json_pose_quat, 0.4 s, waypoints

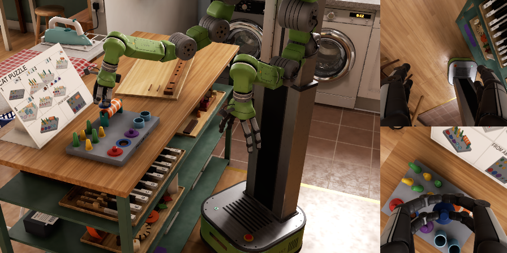R 683 -225 147, 30 -12 -94, -35 -94 1, 0, tips 18 -9 130, 18 4 130, -18 16 130, -18 -16 130. L 424 310 175, 0 0 -100, 0 -100 0, 126, tips 18 74 147, 18 -74 147, -18 -74 147, -18 74 147. Base. Camera 1307 1260 1016, -49 -69 -53, -82 58 1
{"right": {"position": [0.683, -0.225, 0.147], "rotation": [0.035, 0.971, -0.174, 0.162], "gripper": 0.000, "thumb": [0.018, -0.009, 0.130], "index": [0.018, 0.004, 0.130], "middle": [-0.018, 0.016, 0.130], "ring": [-0.018, -0.016, 0.130]}, "left": {"position": [0.424, 0.310, 0.175], "rotation": [0.001, -1.000, 0.000, 0.001], "gripper": 0.126, "thumb": [0.018, 0.074, 0.147], "index": [0.018, -0.074, 0.147], "middle": [-0.018, -0.074, 0.147], "ring": [-0.018, 0.074, 0.147]}, "base": [0.000, 0.000, 0.000]}

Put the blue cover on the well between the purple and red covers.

{"right": {"position": [0.685, -0.098, 0.097], "rotation": [0.000, 0.985, 0.005, 0.174], "thumb": [0.018, -0.007, 0.129], "index": [0.018, 0.002, 0.128], "middle": [-0.018, 0.013, 0.129], "ring": [-0.018, -0.013, 0.129]}, "left": {"position": [0.423, 0.310, 0.175]}}
